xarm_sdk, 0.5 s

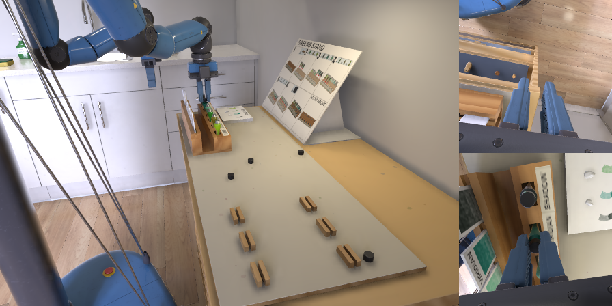R 512 62 101, 0 0 -100, 94 -34 0, 15. L 404 265 134, 0 -1 -100, 37 93 -1, 19. Base. Camera -3 -861 387, 50 75 -43, 83 -56 -3
right.set_servo_cartesian([512.2, 62.0, 100.7, 179.9, 0.1, 69.9])
right.set_gripper_position(134)
left.set_servo_cartesian([404.0, 264.6, 134.1, -179.3, 0.3, 158.5])
left.set_gripper_position(170)
base.move(0.0, 0.0, 0.0)

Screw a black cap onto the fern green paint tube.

right.set_servo_cartesian([512.8, 61.7, 99.3, 179.9, 0.1, 45.6])
right.set_gripper_position(272)
left.set_servo_cartesian([404.4, 264.6, 133.9, -179.2, 0.3, 158.5])
base.move(-0.1, -0.1, 0.0)
